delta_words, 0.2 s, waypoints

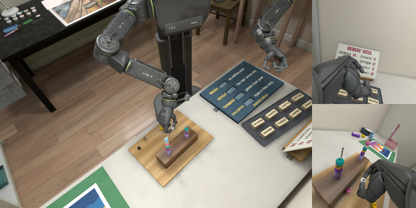R -34 823 519, 22 96 -16, -60 0 -80, 5, tips 15 26 90, 15 49 92, 6 37 56, -8 34 51, -18 33 46. L 395 670 667, -40 56 -73, -84 9 53, 12, tips 14 -22 90, 14 -57 92, 5 -36 62, -8 -34 56, -18 -33 50. Base. Camera 906, -10 77 63, 99 13 0

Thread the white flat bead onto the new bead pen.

R right 14 up 59 near 9 ccw 12 close 5t500505498i501495497m500501498r499501498l500501498 L right 0 open 1t500500500i500500500m500500500r500500500l500501500 B500500500
